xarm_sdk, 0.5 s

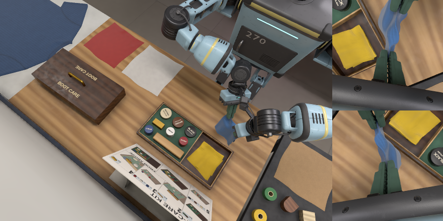R 452 36 166, 38 30 -87, 72 -69 8, 3. L 509 98 167, -6 -16 -99, -73 68 -7, 4. Base. Camera 926 -31 969, -37 -19 -91, -56 82 6
right.set_servo_cartesian([451.7, 36.0, 165.9, 175.0, -28.6, 48.7])
right.set_gripper_position(20)
left.set_servo_cartesian([508.6, 98.4, 167.2, -176.0, -8.9, -133.7])
left.set_gripper_position(29)
base.move(0.0, 0.0, 0.0)

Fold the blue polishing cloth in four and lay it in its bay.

right.set_servo_cartesian([525.2, 26.5, 171.1, 168.5, -28.2, 69.6])
right.set_gripper_position(22)
left.set_servo_cartesian([563.1, 104.1, 172.0, -170.3, -8.3, -117.4])
left.set_gripper_position(41)
